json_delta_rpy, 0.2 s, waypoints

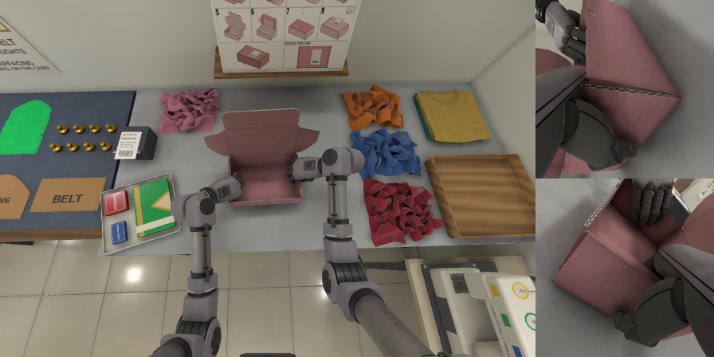R 501 -115 822, 11 7 -99, 5 100 7, 6, tips 16 43 121, 22 62 124, 5 65 124, -13 68 121, -33 70 109. L 478 126 821, 59 3 -81, -16 98 -8, 4, tips 10 -33 125, 21 -50 123, 5 -54 123, -12 -55 121, -31 -60 109. Base. Head 0 69. Camera 216 0 1570, 36 0 -93, 0 -100 0

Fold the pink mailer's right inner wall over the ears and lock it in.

{"right": {"position": {"x": 0.1, "y": -3.9, "z": 1.0}, "rotation": {"roll": 0.5, "pitch": -0.2, "yaw": -0.1}, "grip": 0.00, "thumb": {"thumb_x": 2.7, "thumb_y": 19.5, "thumb_z": -8.5}, "index": {"index_x": -0.5, "index_y": -9.4, "index_z": -3.1}, "middle": {"middle_x": 0.0, "middle_y": -5.0, "middle_z": -1.0}, "ring": {"ring_x": 0.0, "ring_y": -3.0, "ring_z": -1.0}, "little": {"little_x": 0.0, "little_y": -4.0, "little_z": 0.0}}, "left": {"position": {"x": 0.0, "y": 2.0, "z": -1.0}, "rotation": {"roll": 0.1, "pitch": -0.1, "yaw": 0.0}, "grip": 0.00, "thumb": {"thumb_x": 7.0, "thumb_y": -28.5, "thumb_z": -11.2}, "index": {"index_x": -1.0, "index_y": 18.5, "index_z": -10.7}, "middle": {"middle_x": 0.0, "middle_y": 2.9, "middle_z": -1.2}, "ring": {"ring_x": 0.0, "ring_y": 4.6, "ring_z": -1.8}, "little": {"little_x": 0.2, "little_y": 0.1, "little_z": 0.0}}, "head": {"pan": -0.1, "tilt": 0.0}}
